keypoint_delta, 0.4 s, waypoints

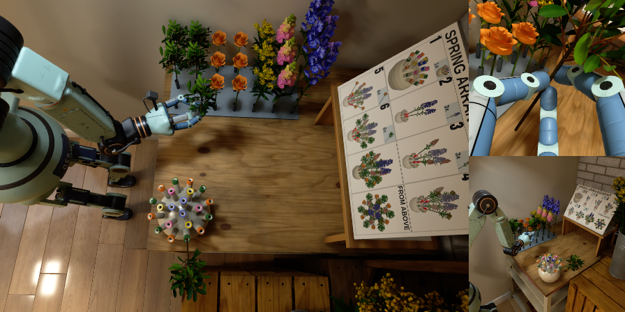R -65 760 399, 91 6 40, 39 16 -91, 8, tips 0 -6 143, 12 9 148, -13 10 147. Base. Camera 955, 4 95 32, 100 -4 0

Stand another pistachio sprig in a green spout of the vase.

R501473453532497397510500410t500510494i497493498m502493498 B500500500
